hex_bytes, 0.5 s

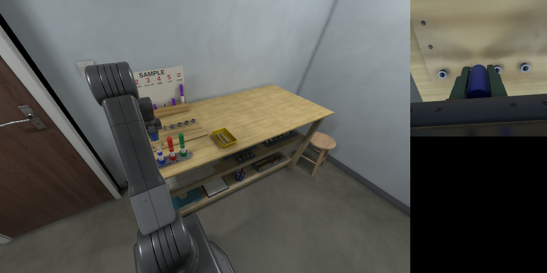R -303 590 670, -1 100 1, 90 0 44, 26. Base. Camera 1471, 0 65 76, 100 0 0

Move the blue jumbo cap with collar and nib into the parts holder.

90F7FB9DE800800800FE1800800800
